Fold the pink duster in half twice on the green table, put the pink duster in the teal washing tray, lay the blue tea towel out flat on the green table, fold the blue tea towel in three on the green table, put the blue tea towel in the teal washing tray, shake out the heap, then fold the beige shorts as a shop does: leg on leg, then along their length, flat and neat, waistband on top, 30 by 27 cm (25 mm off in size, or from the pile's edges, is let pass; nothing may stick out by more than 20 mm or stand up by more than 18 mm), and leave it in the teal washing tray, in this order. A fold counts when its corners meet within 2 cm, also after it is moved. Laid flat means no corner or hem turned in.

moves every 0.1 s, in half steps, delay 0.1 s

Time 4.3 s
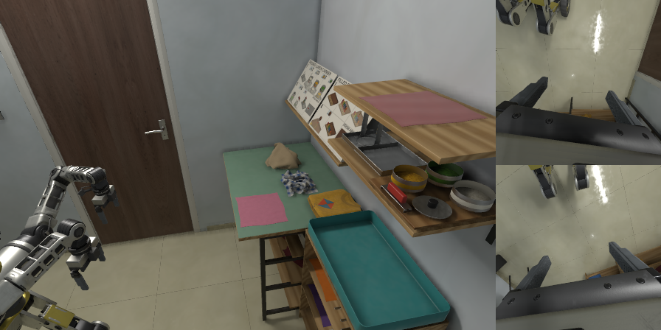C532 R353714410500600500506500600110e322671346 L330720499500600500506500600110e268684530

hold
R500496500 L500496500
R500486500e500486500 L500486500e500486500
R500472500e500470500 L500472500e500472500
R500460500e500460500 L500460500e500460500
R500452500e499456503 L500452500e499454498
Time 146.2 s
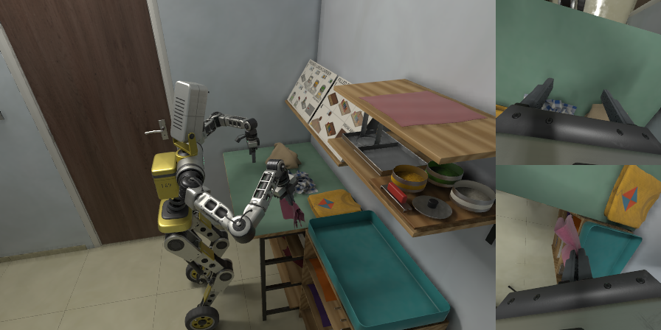C532 R540709492534594505572470563003e486688434 L497721614501600500484500599090e444676662

hold
B501500500
B511500500
B526500500
B538500500
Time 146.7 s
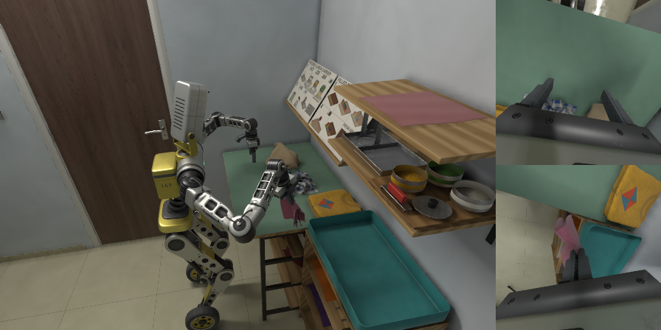C532 R541709492534594505572470563003e488688434 L498720614501600500484500599090e445676662

B540500500
B531500500
R497498499 B515500500
L496498500
hold
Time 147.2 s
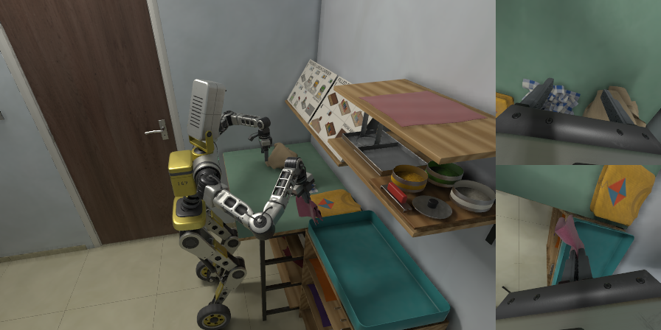C532 R559710495534594505572471563003e505688437 L516721617500600500484500599090e462676665

hold
hold
hold
hold
R514498496504506498500
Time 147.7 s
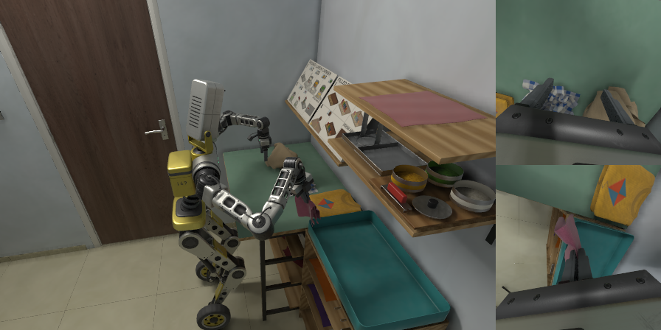C532 R558709495534594505572470563003e504688437 L515721617501600500484500599090e461676665

R528496494507512497500
R541494493508516494500
R551494491511520491500
R557494491514524492500
R561494491514526492500
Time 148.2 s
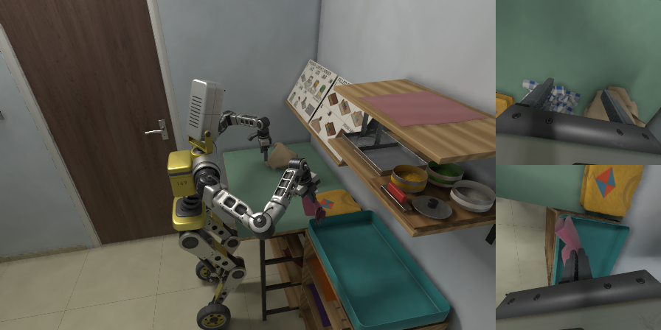C532 R566708493539592507577464552003e505689438 L515721617501600500484500599090e461676665

R564494492513526490500
R563496494515526489500
R562498497515526489500
R563498499515526489500
R564498503512520488500
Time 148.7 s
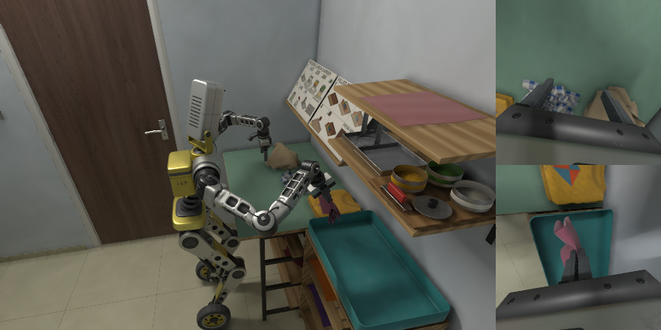C532 R583707491548587509584452526003e509690443 L515721617501600500484500599090e461676665

R565500504510512487500e517498523
R566508506506506484500
R566514506504502483500
R564520507502500484500
R562524508502500484500
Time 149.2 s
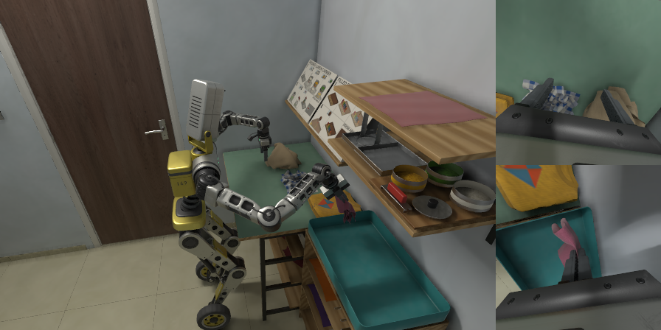C532 R601709492559580510579440513003e513691450 L515721617501600500484500599090e461676665

R553526507502500484500
R546524506503500486500
R535516506502500490500
R526512504501500493500
R514506503
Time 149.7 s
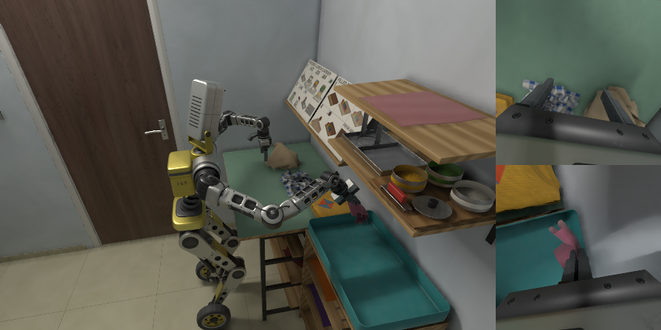C532 R615715494568572511571431511003e516694456 L515721617501600500484500599090e461676665

hold
hold
hold
hold
hold
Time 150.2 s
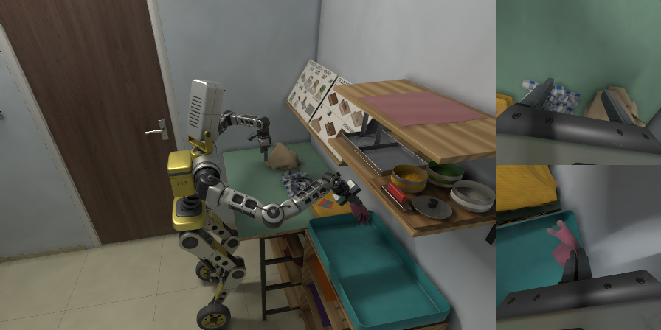C532 R617716494570571511570429511003e516695457 L515721617501600500484500599090e461676665

hold
hold
hold
hold
R507502501
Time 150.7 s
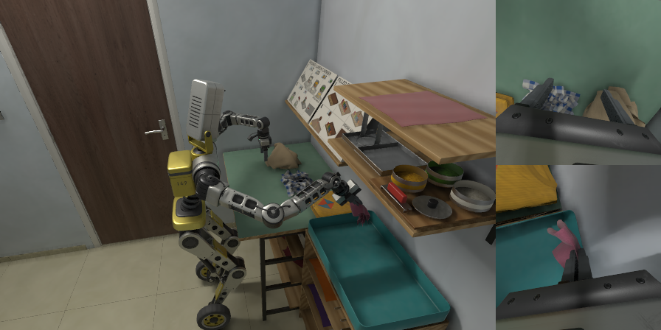C532 R617716494570571511570430511003e516695457 L515721617501600500484500599090e461676665

R516506502
R524508505499500498500
R530508504
R532512504501500497500
R532516504
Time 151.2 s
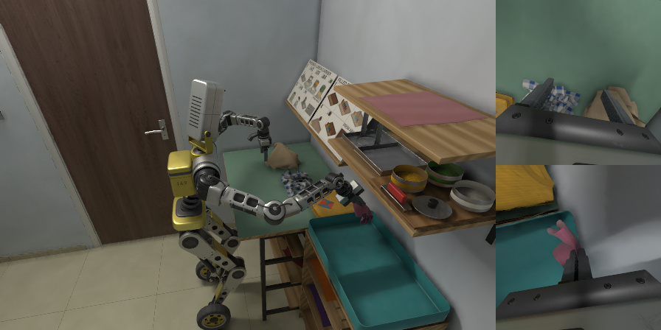C532 R622717495570571511570429511003e518694462 L515721617501600500484500599090e461676665

R530522504500500496500
R528524503
R520530502500500496500
R512532502
R497536499501500497500
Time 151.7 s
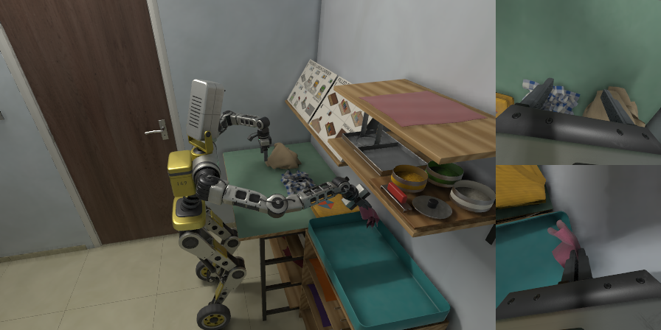C532 R630723496572569512568427511003e521694471 L515721617501600500484500599090e461676665

R488536498501500497500
R483534496e488520472
R479530496
R474526496
R472526495501500502500
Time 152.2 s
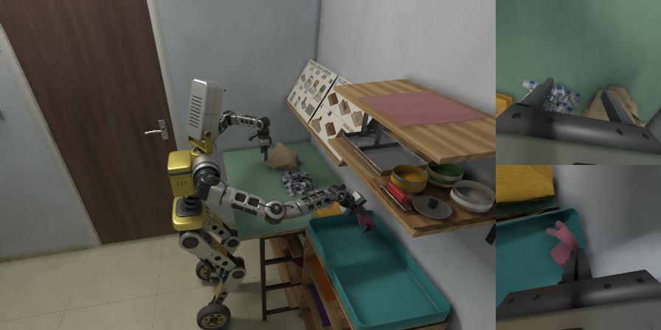C532 R627733495573567512566426511003e518699466 L515720617501600500484500599090e461676665

R469522494500500504500
R467518495500500504500
R465518495500500504500
R465520494
R466518493500500504500
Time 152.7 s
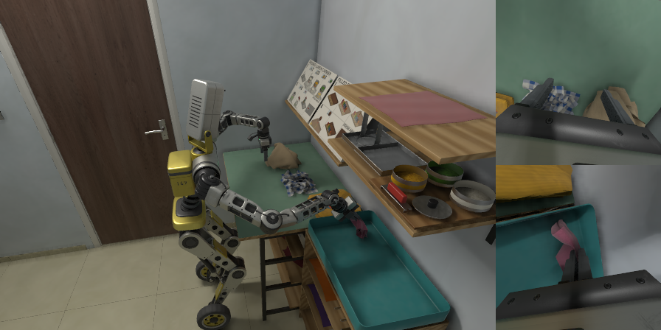C532 R618739494571570512569428511003e513704458 L515721617501600500484500599090e461676665

R467520495499500507500
R465522495498500512500
R465522495497500514500
R465520494497500514500
R465520494498500512500
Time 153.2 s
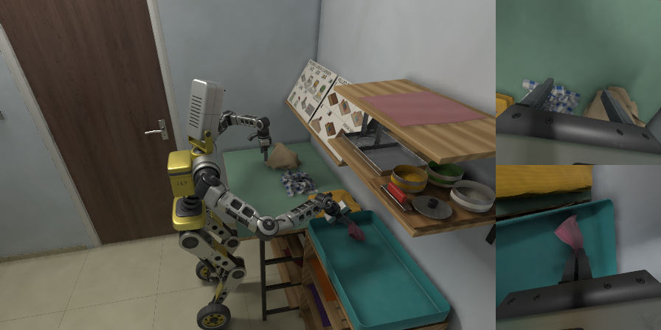C532 R608744492565575511574434512003e509707452 L515721617501600500484500599090e461676665

R465520494498500512500e492496482
R465522494497500514500
R465520494497500519500
R463520494496500521500
R465518495496500521500
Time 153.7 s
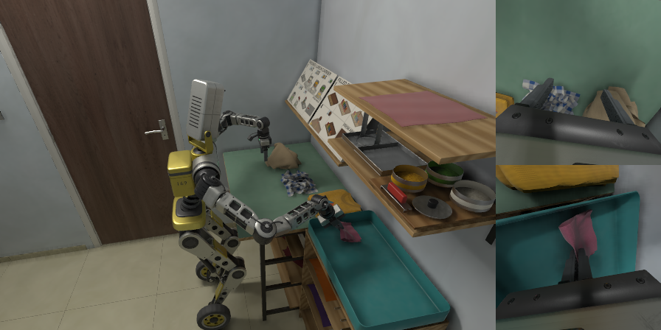C532 R598750491554584509582445514003e507706448 L515721617501600500484500599090e461676665

R472516495497500519500
R479514496497500514500
R484510498498500512500
R491504500
hold
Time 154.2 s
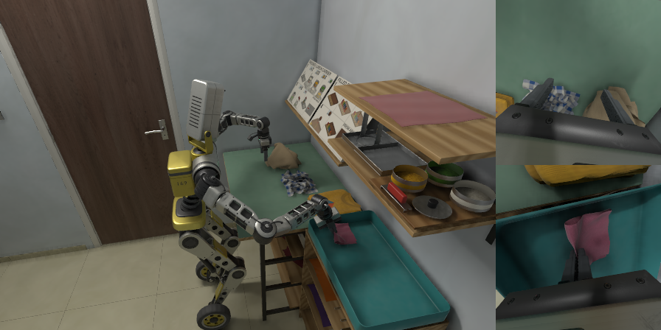C532 R591754490541591507590459515003e507706448 L515721617501600500484500599090e461676665

hold
hold
R497502499
R496504500
R493506499
R490506498
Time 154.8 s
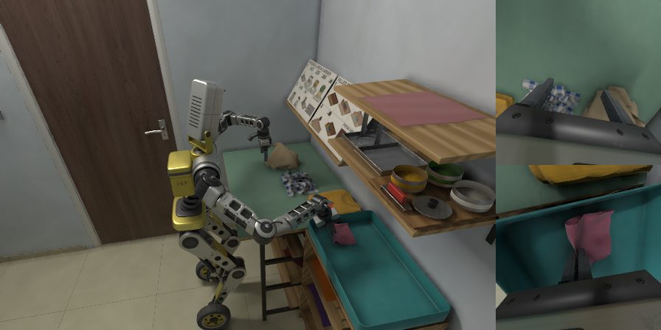C532 R590754490540591507590459515003e507706448 L515721617501600500484500599090e461676665

R490508498
R492508497
R493504499
R496502500
hold
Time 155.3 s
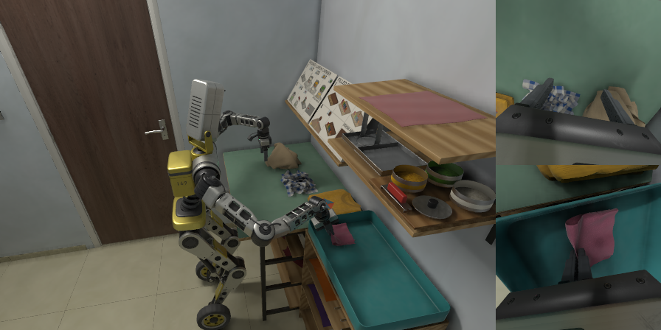C532 R588756489540591507590459515003e505707446 L515721617501600500484500599090e461676665

hold
hold
R500500500501500502510
R500500500499500503516
R500498500499500503500
R500498500500500504505
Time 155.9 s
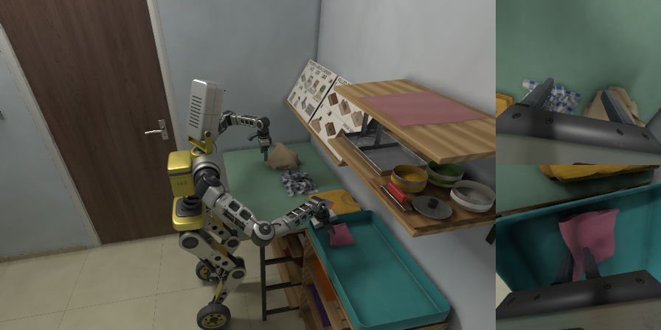C532 R588756489539592507591460515019e505707447 L515721617501600500484500599090e461676665

R500498500
R500498500499500503500
hold
hold
hold
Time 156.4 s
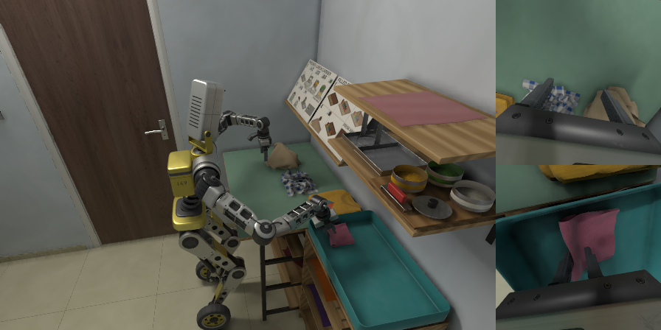C532 R588756489537593506592463515024e506707448 L515721617501600500484500599090e461676665

R496492500501500502500
R488484498500500504503
R488474497498500505500
R488468498497500508510
R493464499498500512500
R499462498498500512512
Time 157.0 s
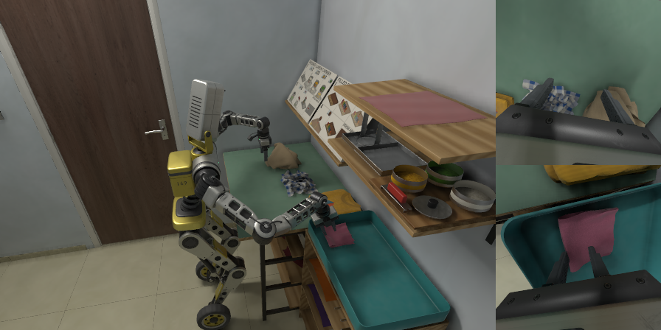C532 R585751488533594505593467515037e507705447 L515721617501600500484500599090e461676665

R507460497498500512500
R515462495498500512515
R522468495500500509500
R528474494499500507513
R534478494499500503500
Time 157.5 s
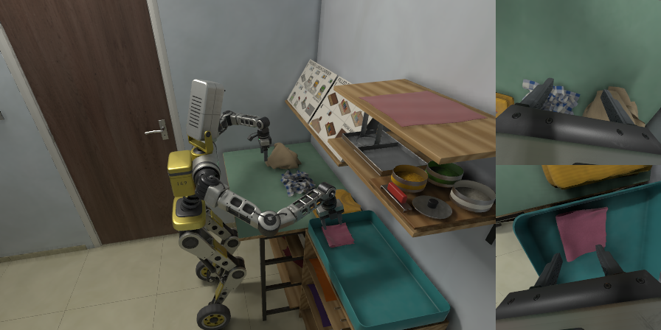C532 R588741488523597504596477516064e512699452 L515721617501600500484500599090e461676665

R539482494499500498512
R541488493500500496500
R541490493500500496507
R539494494500500496500
R533496495500500496504
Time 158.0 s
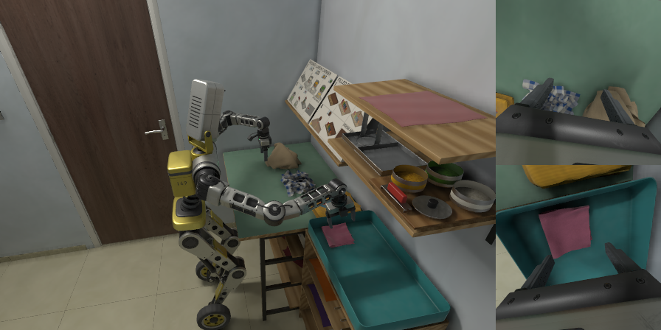C532 R598736486523597504596477516096e518694461 L515721617501600500484500599090e461676665

R526498495
R518498497
R510500498499500498500
hold
hold
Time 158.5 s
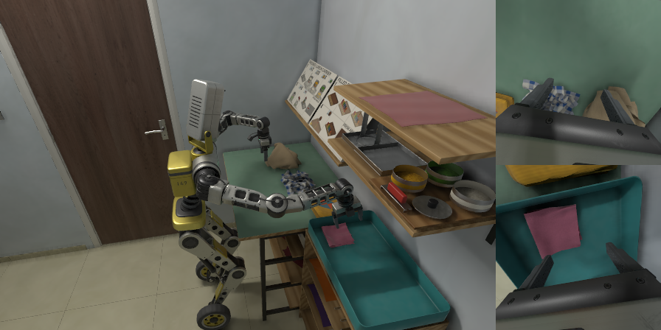C532 R605735485525597504595474516100e521691467 L515721617501600500484500599090e461676665

R500500500
R500502500500500500483
R499510498
R500520496501500497460
R499532494500500496500
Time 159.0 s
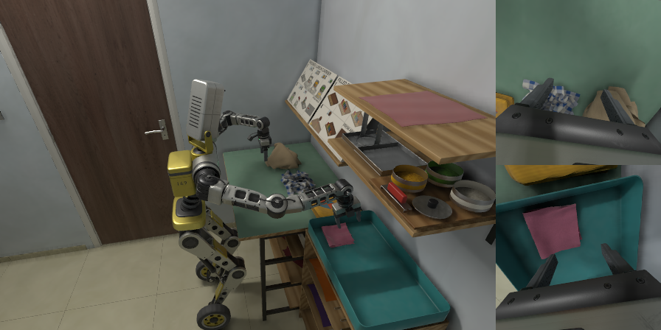C532 R605737484525597504595474516083e520691467 L515721617501600500484500599090e461676665

R499544492502500495460
R499548492502500495500e488524481
R498548494500500496488e489520485
R495548498
R495548498501500497495
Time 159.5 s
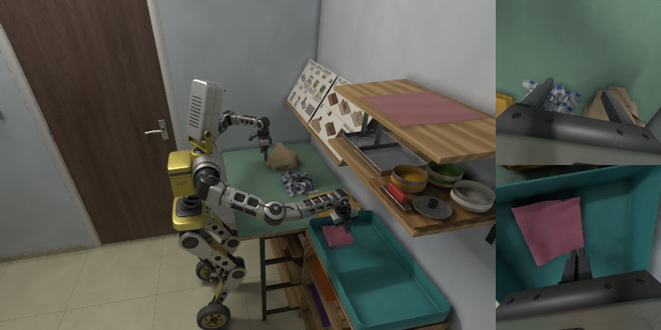C532 R604748483530595505594470516004e518697463 L515720617501600500484500599090e461676665

R497536497
R497522499
R498510501
R501504502
hold
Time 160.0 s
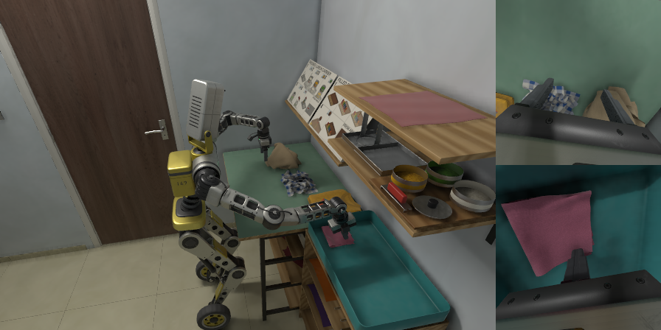C532 R603756482531595505594469516000e516702462 L515721617501600500484500599090e461676665

hold
hold
R500502500
R502504499
R502506499
R503506501
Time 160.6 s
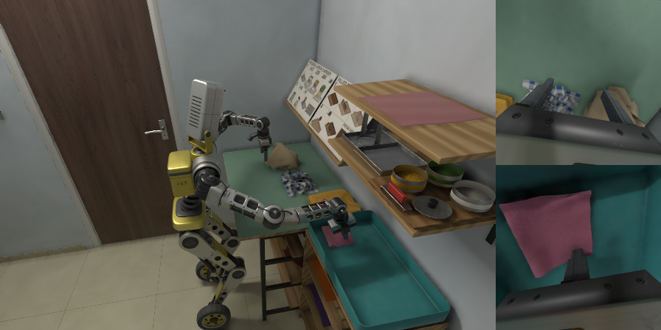C532 R604757482531595505594469515000e516702463 L515721617501600500484500599090e461676665

R501506502
R501506502
hold
R502504499
R502504499
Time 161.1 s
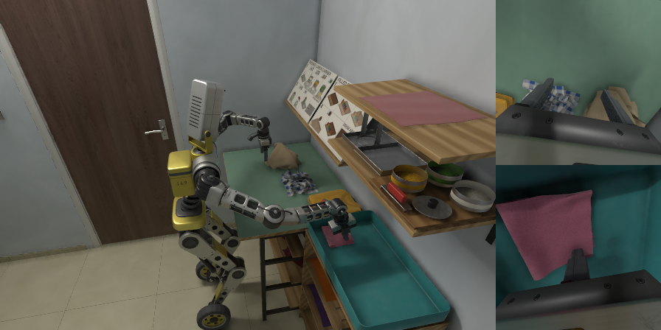C532 R604758483531595505594469516000e517702464 L515721617501600500484500599090e461676665

R503504501
R503504501
R502504499
R500506500
R500506500
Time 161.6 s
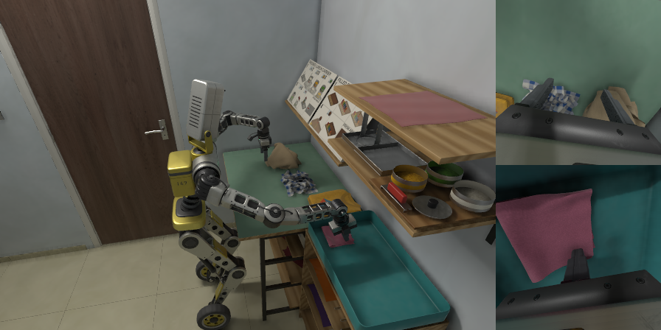C532 R605760483531595505594469515000e517702465 L515721617501600500484500599090e461676665

hold
hold
hold
R500486500498500501510
R499472498498500501512
R499464494497496499500
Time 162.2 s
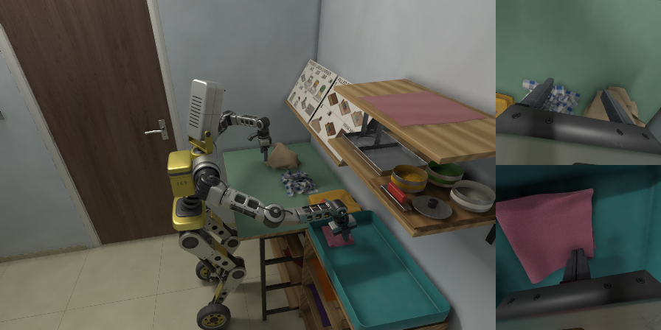C532 R604759483530595505594469516010e517702465 L515721617501600500484500599090e461676665

R500464491496490500507
R501470493492480497500
R501478493489472496507
R500484491489468494500
R502486495489466494506
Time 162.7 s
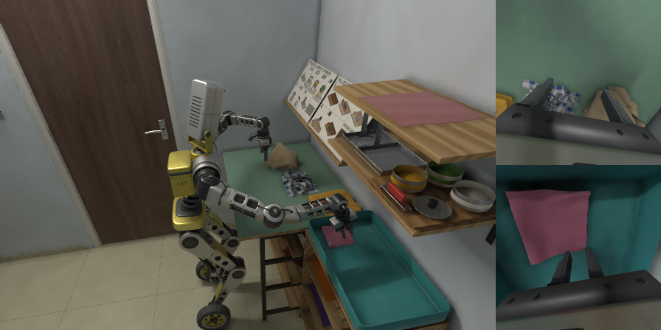C532 R605751481532595504590469531026e517699462 L515721617501600500484500599090e461676665

R502488495487468495500
R504488494487468495507
R503490492487468495500
R501490493489468494506
R502490495489468494500
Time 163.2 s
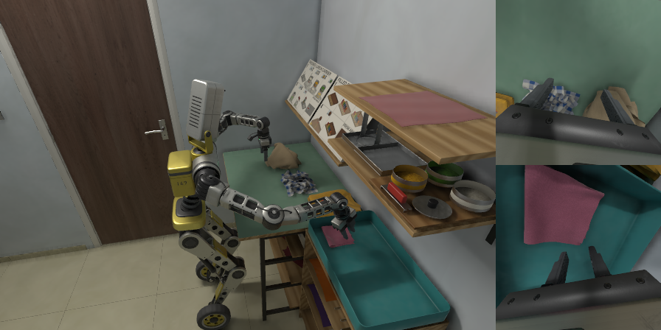C532 R605747479536593503574470560039e516698459 L515721617501600500484500599090e461676665

R502492495487468495507
R503494497487466495500
R502494495489468494507
R501496493489468494500
R502496495487468495506e494492487
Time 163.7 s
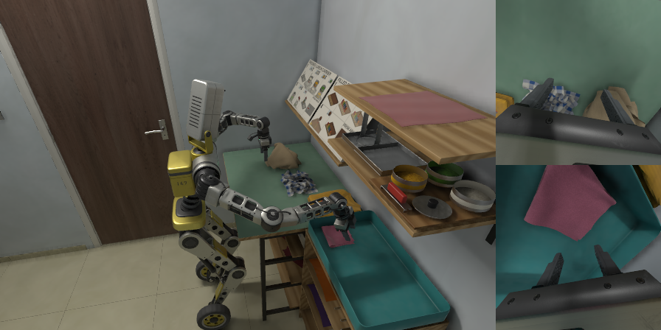C532 R606745477540592504550475583059e515698456 L515721617501600500484500599090e461676665

R503496497487468495500
R503496497489468494506
R501500497489468494500
R501500497487468495500
R500500496487468495500
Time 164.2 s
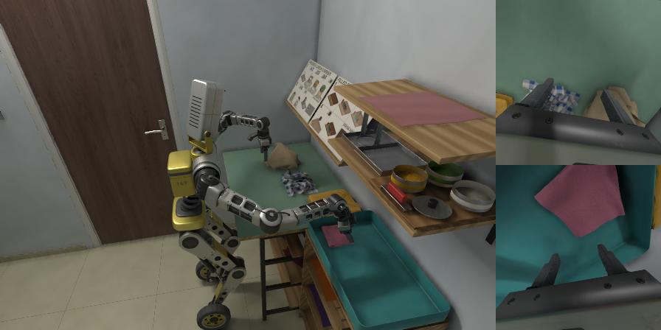C532 R606744476543590506520483596071e513697453 L515721617501600500484500599090e461676665

R500500496488468492504
R503500497488468492500
R504498498486468493500
R504500498486468493500
R501500497488468492505
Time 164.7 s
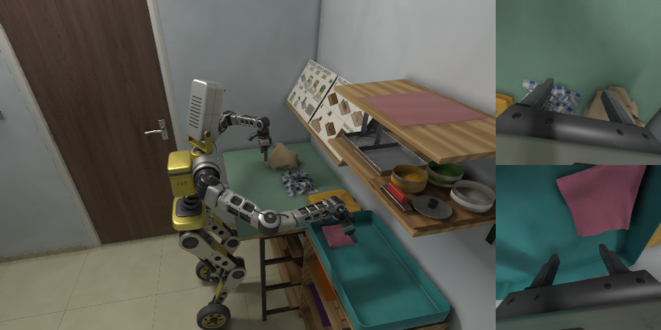C532 R607744475547588509489496599075e512697450 L515721617501600500484500599090e461676665

R501500497489468494500
R504500498486468493500
R504500498486468493500
R501502497488470492504
R503502497488470492500
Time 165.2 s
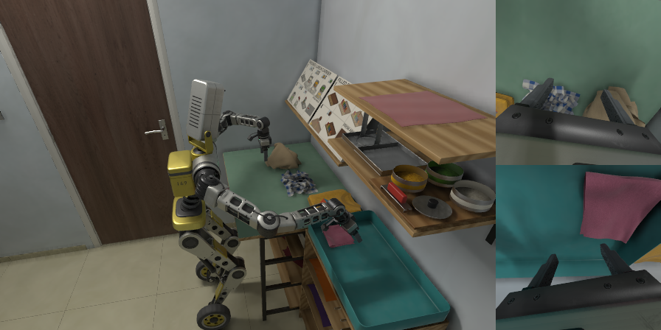C532 R607744475549586513459510591080e511698449 L515721617501600500484500599090e461676665

R504502498487468495500
R504500500487468495500
R504500500488468492504
R502502499488468492500
R503504497486468493503
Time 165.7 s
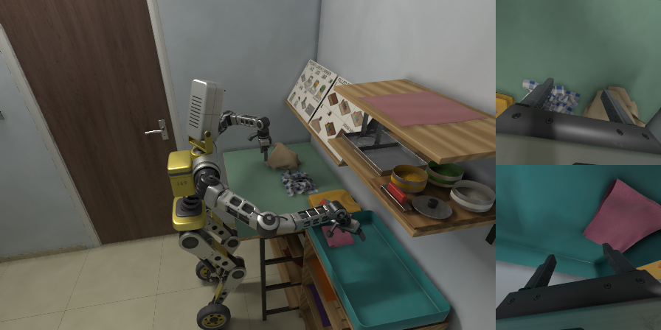C532 R608744475550585518436523573088e511698448 L515721617501600500484500599090e461676665

R504504498486468493500e503494501
R503504501488468492500
R502504499488468492500
R502506499486468493504
R504506500486468493500
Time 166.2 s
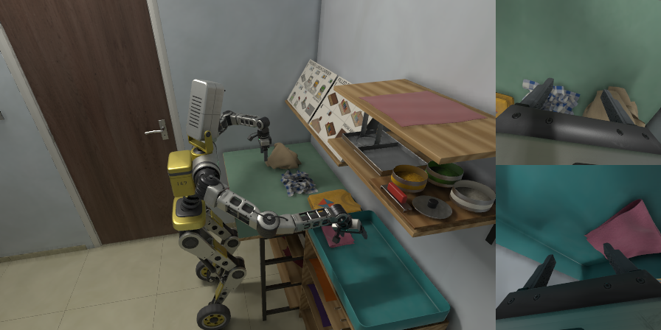C532 R609746474550584523419536547091e511698449 L515721617501600500484500599090e461676665

R504506500486468493500
R503506501488468492500
R503506501489468494504
R502508499489472494500
R503506501489476494500
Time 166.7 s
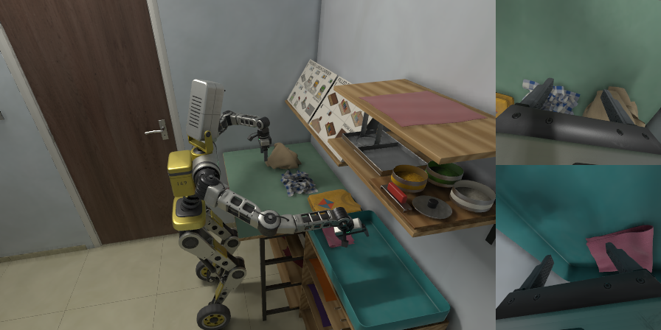C532 R610747474548584527412545516099e512698451 L515721617501600500484500599090e461676665

R502506499491480495500
R502502499495486498500
R500502500497494499500
hold
hold
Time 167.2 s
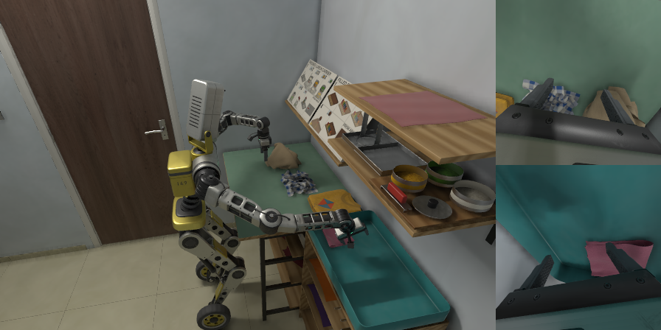C532 R610749474546584529413549498099e513698453 L515721617501600500484500599090e461676665

R500500500500500500500
hold
R498500496 B500500501
L498500501 B500500503
R498500494 L497500503 B500500505
R499500492500502500500 L496500506500498500500 B500500507
R496500486 L495500504 B500500509
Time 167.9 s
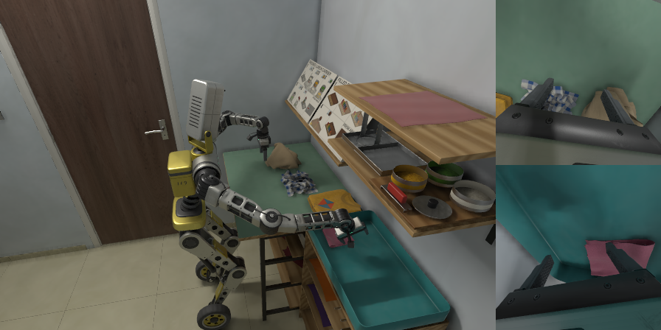C532 R611749475546584530413549497099e513698453 L514721618501600500483500598090e460676665

R495500483500502500500 L495500504500498500500 B500500510
R493500479500504500500 L495500504 B500500512
R490500476500504500500 L495500504500498500500 B500500514
R490500472500504500500 L493500505 B500500516
R488500468500506500500 L493500505500498500500 B500500517
